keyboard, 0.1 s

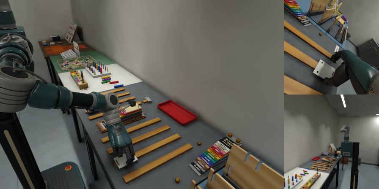R -68 549 508, 1 100 -2, 52 -2 -85, 62, tips 15 9 125, 24 85 126, 6 86 126, -10 40 66, -21 39 59. Base. Camera 598, 0 47 88, 100 0 0

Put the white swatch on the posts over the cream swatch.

> f4 w1
